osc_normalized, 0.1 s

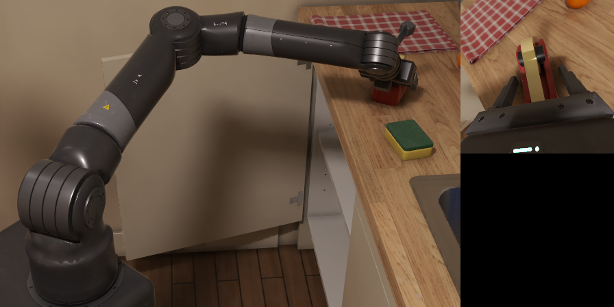R 844 -174 420, 72 18 -67, 25 -97 0, 85. Camera -480 -830 1260, 61 53 -59, 65 -76 -1

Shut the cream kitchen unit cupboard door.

[-0.016, -0.002, 0.105, 0.000, 0.000, 0.000, -0.55]
